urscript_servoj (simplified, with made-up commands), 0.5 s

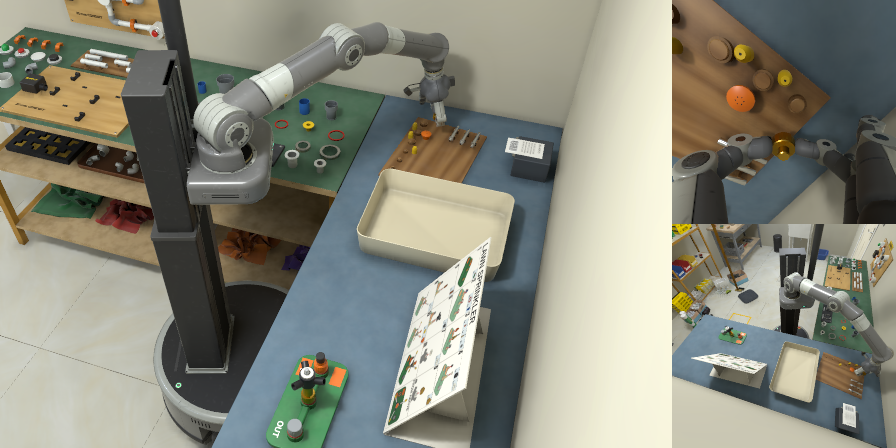R joints -39 74 2 43 -24 63 -71, 686 492 49, 16 5 -98, -12 99 3, 24, tips 0 -25 157, 30 105 172, 0 22 160, -30 97 175. Torso joints 828. Base. Camera 337 -1371 1413, 0 70 -71, 100 -1 0
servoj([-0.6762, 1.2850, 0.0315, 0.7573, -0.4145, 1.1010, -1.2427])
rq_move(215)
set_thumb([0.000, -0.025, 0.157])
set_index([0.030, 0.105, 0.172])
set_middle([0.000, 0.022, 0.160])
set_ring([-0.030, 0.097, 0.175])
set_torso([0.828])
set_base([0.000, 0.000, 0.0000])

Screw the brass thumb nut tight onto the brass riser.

servoj([-0.6006, 0.9437, 0.0473, 1.2497, -0.3757, 0.9155, -1.1977])
rq_move(240)
set_thumb([0.000, -0.017, 0.153])
set_index([0.030, 0.107, 0.171])
set_middle([0.000, 0.008, 0.153])
set_ring([-0.030, 0.095, 0.176])
set_base([0.000, 0.000, -0.0004])
